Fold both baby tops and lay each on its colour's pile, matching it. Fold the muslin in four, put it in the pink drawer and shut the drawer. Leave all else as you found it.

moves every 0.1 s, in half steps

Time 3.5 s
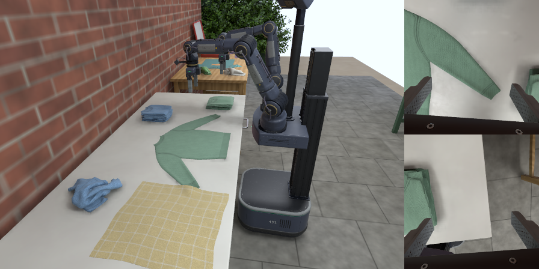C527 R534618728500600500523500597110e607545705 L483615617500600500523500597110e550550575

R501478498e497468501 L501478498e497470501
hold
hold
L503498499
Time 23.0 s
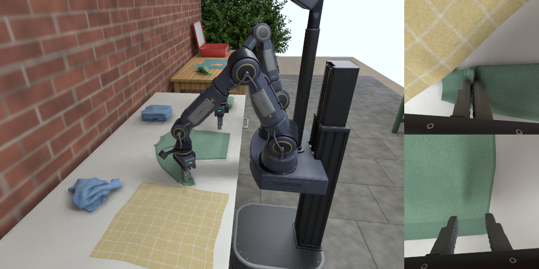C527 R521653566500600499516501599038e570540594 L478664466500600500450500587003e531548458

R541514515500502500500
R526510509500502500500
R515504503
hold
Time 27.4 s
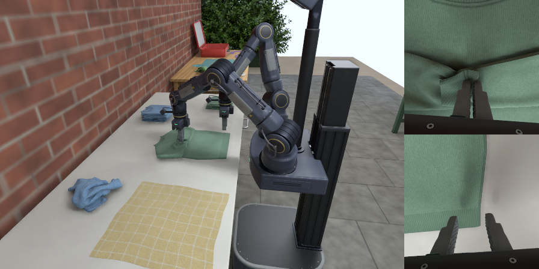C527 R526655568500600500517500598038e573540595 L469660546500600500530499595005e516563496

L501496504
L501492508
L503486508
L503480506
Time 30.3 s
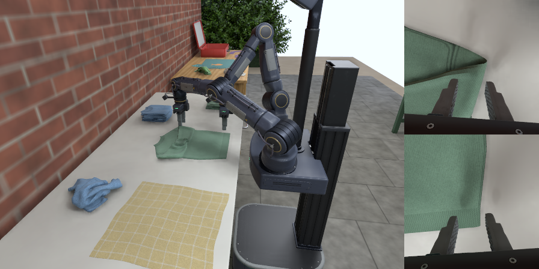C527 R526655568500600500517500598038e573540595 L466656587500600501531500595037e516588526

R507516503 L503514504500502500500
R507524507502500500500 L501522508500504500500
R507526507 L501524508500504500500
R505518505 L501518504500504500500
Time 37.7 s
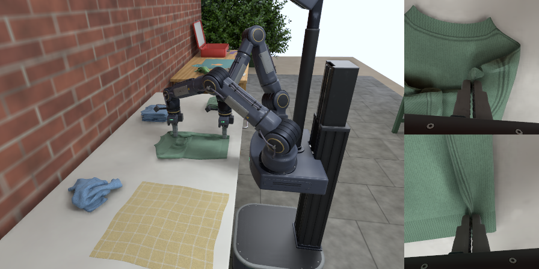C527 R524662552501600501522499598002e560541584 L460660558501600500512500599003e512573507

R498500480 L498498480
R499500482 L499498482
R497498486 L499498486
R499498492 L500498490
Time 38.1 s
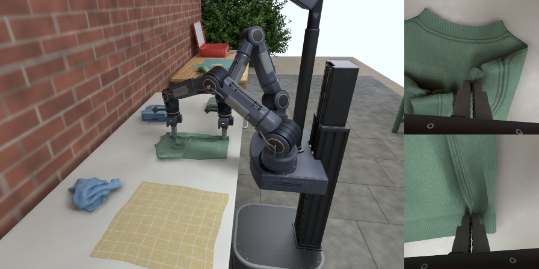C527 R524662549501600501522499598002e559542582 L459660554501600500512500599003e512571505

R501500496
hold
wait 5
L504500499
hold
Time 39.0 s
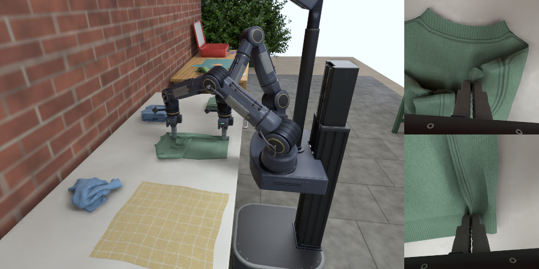C527 R523662548501600501522499598002e559542581 L459660554501600500512500599003e512571505

L502498500
hold
R502498498500502500532 L502498500500500500527
L502498498
R501498496
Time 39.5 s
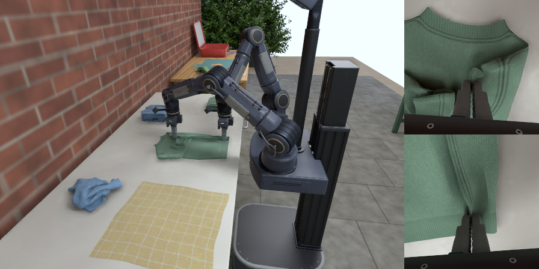C527 R524662548501600501522499597002e559542581 L459660554501600499512500599007e512571505

R501496494 L501496492
R500494490 L500492488
R500488488 L497488486
R500482490 L499484486
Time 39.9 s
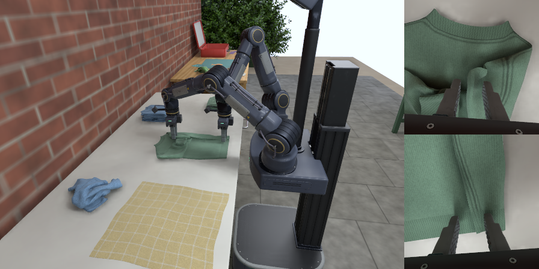C527 R523660546501600501523499597034e559541581 L459658552501600500512500599030e512570503

R499472492 L499474482
R499464492498500502500 L499464474500500502500
R497460494 L498462456
R496462499 L496464436
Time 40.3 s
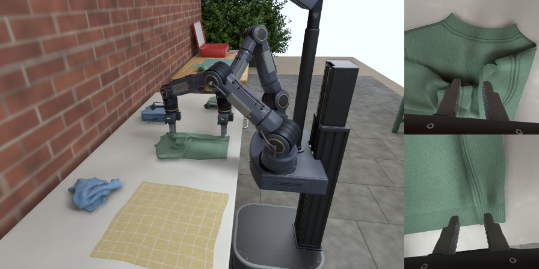C527 R523653545500600500523500597034e564540583 L458652546500600500512500599030e514565498

R491470506500498500500 L496474423
R488480512500496500500 L499484417
R485486517 L503490416
R483488519500498500500 L507490415
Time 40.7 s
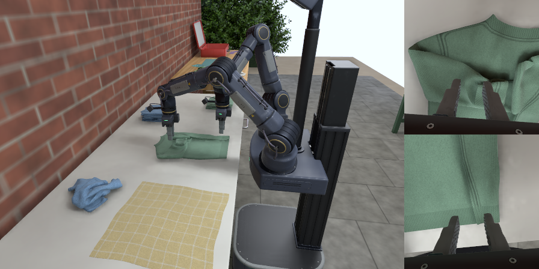C527 R520649547500600500521500598034e566539586 L458648529500600500512500599030e517559487

R479490518500496500500 L511492417500500500500
R473492517 L515494418
R460496515500496500500 L529496424
R447498512500494500500 L543496433500502500500
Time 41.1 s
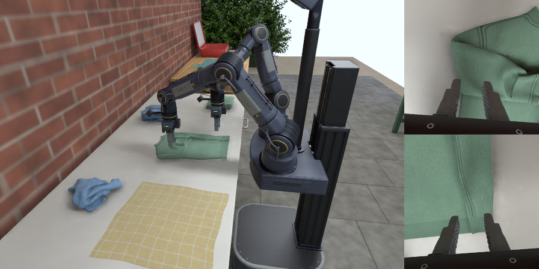C527 R513647551500600499518501598034e564540587 L462647512500600500512500599030e522553476

R434498508502494500500 L557498443
R425498502500494502500 L568498451500502500500
R422500498500496502500 L572498460500504500500
R420500496500496500500 L577498464
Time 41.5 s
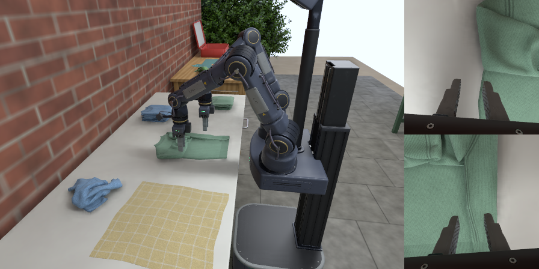C527 R498647551500600500514500599034e554544585 L475647501499600501514500599030e532546467

R419498492500496500500 L577500465500502498500
R419498489500494502500 L578500469500502498500
R423498482500494502500 L575498476498504500500
R422500476500494502500 L574498480
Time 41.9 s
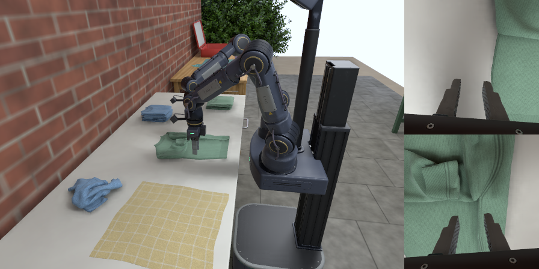C527 R480647549500600500510500599034e542551580 L491647495499600500516500599030e544541460

R428504462500494502500 L568502492
R436508453500494500500 L559508501
R445510443500494500500 L553512511
R450512438 L546514516
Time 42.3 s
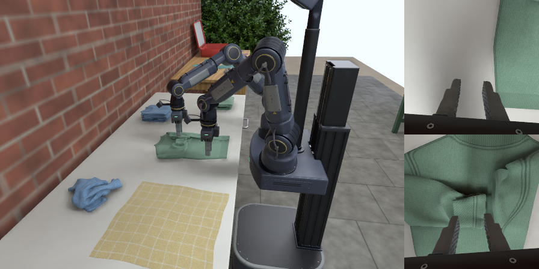C527 R467648541501600500506500600034e531561572 L503649494499600500517500599030e551540457

R455512433498496502500 L541516523
R461514432498496502500 L538516528
R465516429500496502500 L534518532
R469516430500496502500 L529518533
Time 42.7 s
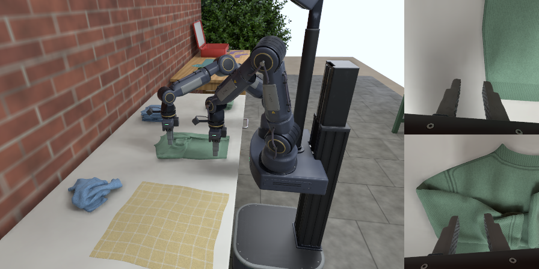C527 R457652524500600500503500600034e523571560 L511653500499600500517501599030e550539459

R476516433 L523518534
R481514442500498500500 L518516533
R490510455500498500500 L513510526
R494506469 L508506519
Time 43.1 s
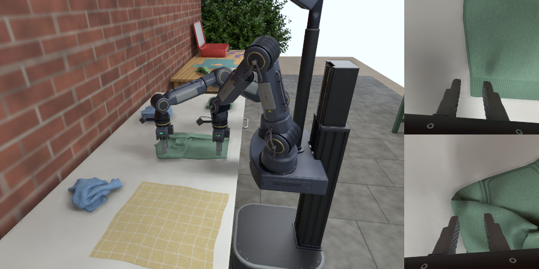C527 R453655513500600500501500600034e519582550 L515656506499600500517501599030e547540464

R499500482498498502500
R501500496 L503500504
hold
hold
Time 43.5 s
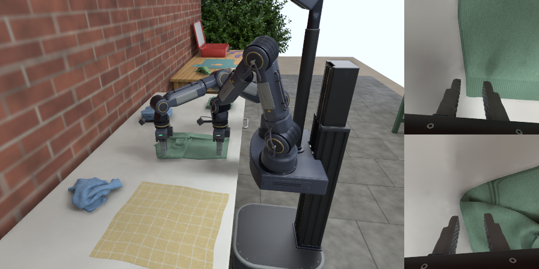C527 R452656509500600500500500600034e519583549 L515657508499600500517500599030e546540465

hold
hold
R502502500 L502504502
R502512498 L504512501
R502520498500498500500 L504518499500502500500
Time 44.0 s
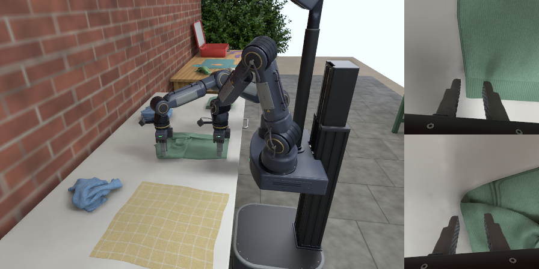C527 R452657509500600500500500600034e519584548 L516659508500600500517500599030e545540466

R502522498 L504518499
R502522498 L504518499
R502520498500498500500 L504518499502500498500
R502516498 L504516499
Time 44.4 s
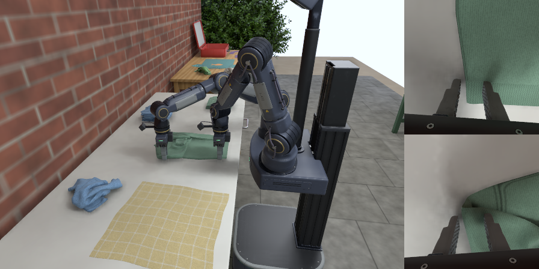C527 R452662508500600500499500600034e518586548 L516663507501600501518499598030e542541468

R502510500 L504510501500500500500
R502506502 L502504502
R502504502 L502504502
R502506500
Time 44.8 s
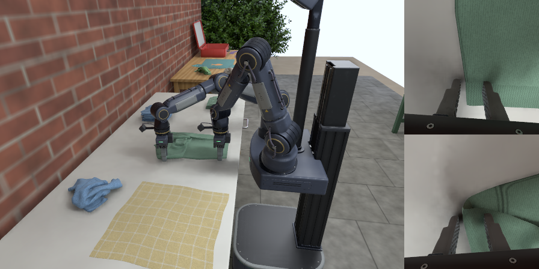C527 R452663508500600500499500600034e518587547 L516664508500600501518499598030e541541469

hold
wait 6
R502506502500500500492 L502502502500500500492
R503506504
R503504506 L503502504
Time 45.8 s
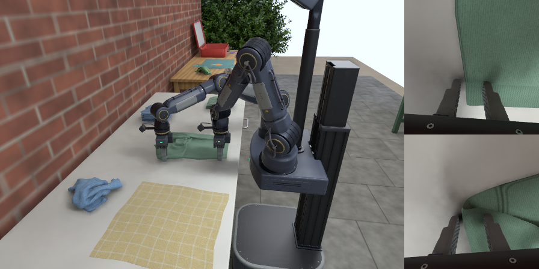C527 R452663508500600500499500600034e518587547 L516664508500600501518499598030e541541469

R501504508 L503502508
R502504510 L503502508498500500492
R504504509500500500492 L504502509
R502504510 L503502508498500500494
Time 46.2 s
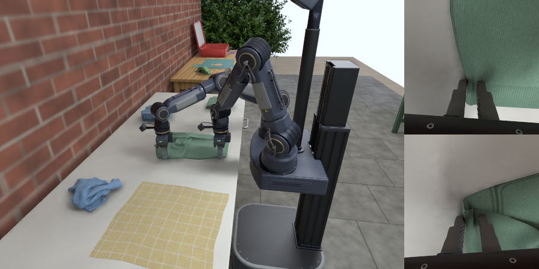C527 R452663510500600501499499600018e518586548 L516664509500600501518499598014e541541470

R501506508500500500492 L503504508
R501504508 L503504506500500500497
R503504506498500498496
R503506506 L503502504
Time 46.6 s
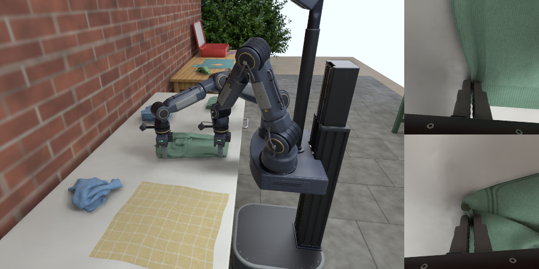C527 R452663511500600500499500600005e518586549 L517664510500600501518499598003e541541471

R503506504500500500497
L502504502500500500497
hold
hold
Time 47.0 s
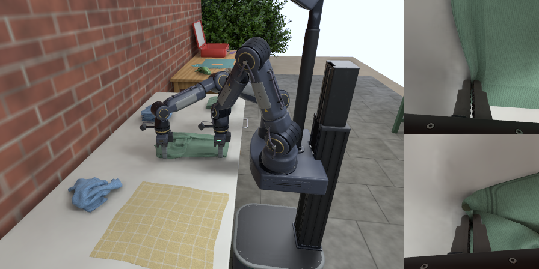C527 R452663511500600500499500600004e518586549 L517664510500600501518499598002e541541471

R503498506 L503498504
R504488511 L503494506
R505478517500502500500 L503488508
R506470521500504500500 L504482509
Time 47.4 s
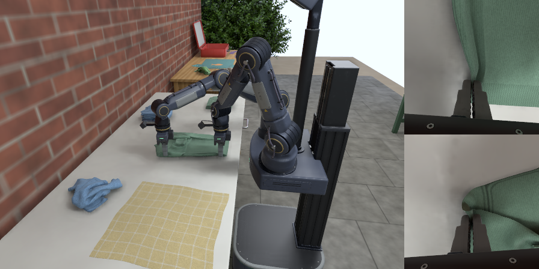C527 R452661513500600500500500600004e518584551 L517662511500600500518499598002e542541471

R506466523500506500500 L504480509500498500500
R506468523500506500500 L504480511
R507470525500506500500 L504482511
R507470527 L505484513
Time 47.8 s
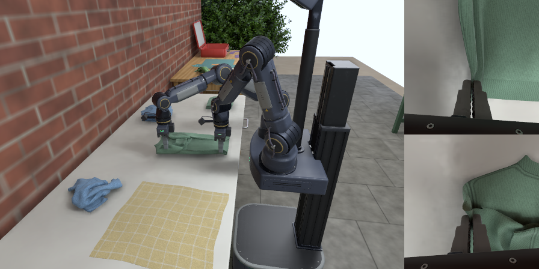C527 R453654519500600500504500600004e520578554 L517658513500600500517499599002e544540470

R507472529500504500500 L505486513500498500500
R507474529500506500500 L505486513
R508478531500508500500 L505486513
R508480533500508500500 L505488515
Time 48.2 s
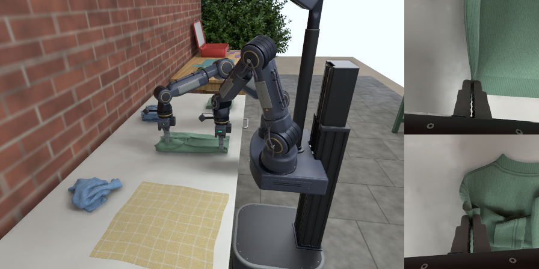C527 R454650524500600500508500600004e522573559 L518656516500600500516499599002e545540470

R507486535500508500500 L505492515500498500500
R509492537500508498500 L505496517
R509496539500508500500 L505500517500498500500
R509500539500508500500 L505502517
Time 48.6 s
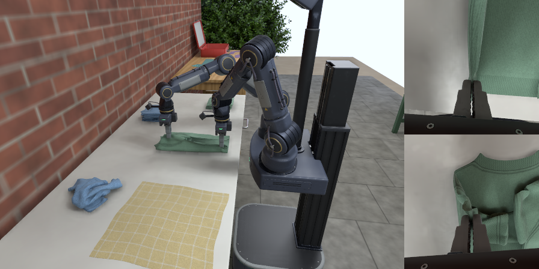C527 R456648533500600500514500599004e524569564 L518655520500600500514500599002e545540471

R509508537500506500500 L505504517500498500500
R508512535500506500500 L505506515
R506516533500508500500 L505510513
R506520531500508500500 L505512513500498500500
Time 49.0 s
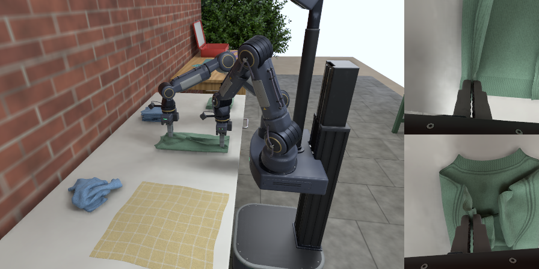C527 R457651540501600500519500598004e525567568 L519657523501600500514500599002e543540475

R507524529500506500500 L505514513
R507524527500506500500 L504514511
R506522523 L504514509
R505522517500504502500 L503512508
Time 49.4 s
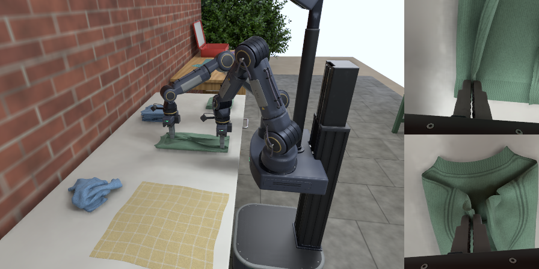C527 R458656545501600500522500597004e525567571 L520660525501600500513500599002e541541479

R504516511 L503510506500498502500
R504512509500502500500 L503506504
hold
hold
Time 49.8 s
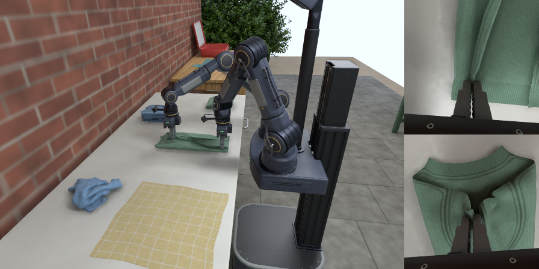C527 R458658547500600500524500597004e525567572 L520661526500600500512500599002e541542481

L502500500
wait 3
R502498502500500500532 L502498502498500500534
L503498504
R501496506 L504496509
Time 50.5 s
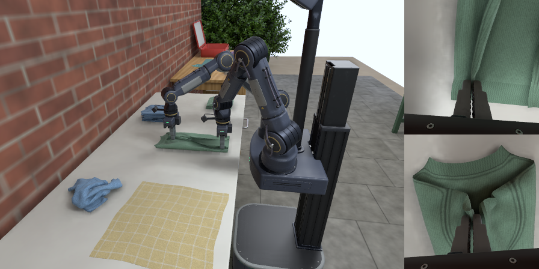C527 R458658547501600500524500597004e525567572 L520661526500600500512501599002e541542481

R502494510 L505494515
R504488511 L505490517
R506482509 L505484515502502500500
R508470509500494500500 L501476508502508500500
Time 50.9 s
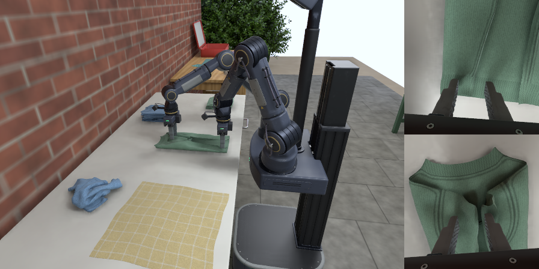C527 R458656549500600500524500597036e526566574 L520659530500600500513500599036e541542482

R510460510500486502500 L500470498500516500500
R515460516500478502500 L500472490498524500500
R522466522500472502500 L500476488498532500500
R531478527500468502500 L499484486498534500500
